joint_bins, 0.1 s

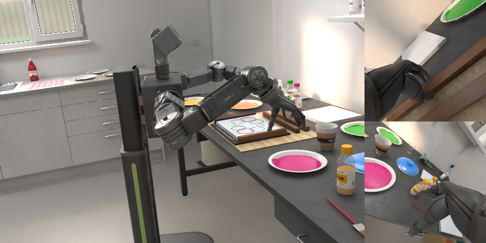R joints 141 92 -113 105 87 -81 13, 443 -470 252, 0 0 -100, 100 0 0, 81, tips 13 -10 103, 18 89 104, 3 90 105, -11 90 102, -24 88 86. L joints 98 39 -118 68 72 -45 57, 688 303 44, 0 0 -100, -97 -24 0, 29, tips 12 -18 104, 20 -60 105, 5 -59 105, -8 -34 55, -18 -33 50. Torso joints 630. Base. Camera 118 -1589 645, 0 96 -29, 100 -3 -9

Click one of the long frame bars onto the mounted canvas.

128 128 128 128 128 128 128 255 128 128 128 128 128 128 128 128 128 128 128 128 128 128 128 126 128 128 127 127 129 128 68 128 126 128 128 130 128 128 130 128 128 128 128 128 128 128 128 128 128 128
